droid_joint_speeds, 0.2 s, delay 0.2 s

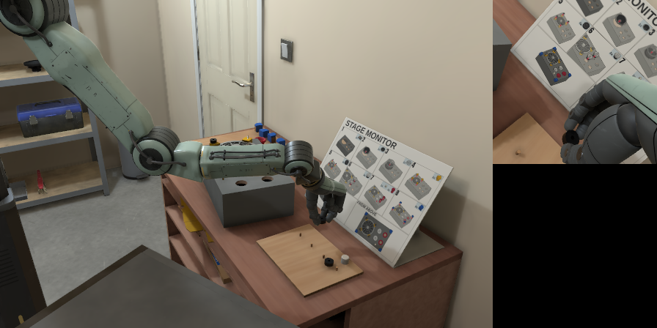R joints 40 30 65 27 -68 -49, 647 -339 86, 1 -1 -100, 100 10 0, 17, tips 20 39 148, 30 75 149, 8 74 149, -13 51 67. Torso joints 794. Base. Camera -69 -1046 747, 49 75 -45, 83 -56 -2

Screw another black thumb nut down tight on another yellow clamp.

[-0.17, -0.19, 0.62, 0.13, -0.61, -0.18, 0.98, 0.000, 0.000, 0.000, 0.000, 0.000, 0.000, 0.000, 0.000, 0.000, 0.000, 0.000, 0.000, 0.000, 0.000, 0.000, 0.00]
